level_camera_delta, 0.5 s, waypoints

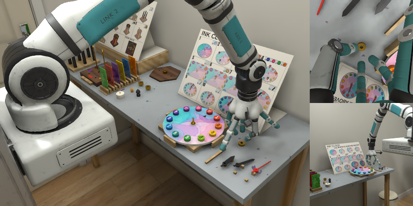R 252 671 790, 0 100 0, -41 0 91, 31, tips 0 -24 147, 108 -35 133, 14 19 146, -14 19 147, -112 -36 130. Base. Camera 721, -4 55 83, 100 7 0

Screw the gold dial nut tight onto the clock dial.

R500532501500500500501t500500500i504499496m500500500r500500500l499500499 B500500500
